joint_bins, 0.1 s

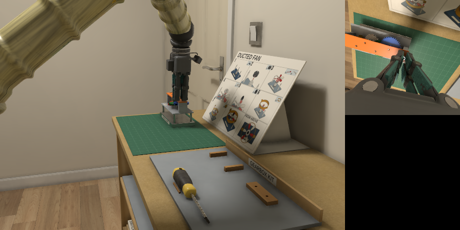R joints 138 29 27 82 -40 -65 -115, 858 -302 119, 6 6 -100, -70 -71 -9, 8. Torso joints 484. Base. Camera -169 -917 360, 82 52 -25, 53 -85 -1

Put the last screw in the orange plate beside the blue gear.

127 126 127 126 127 126 128 0 128 128 128 128
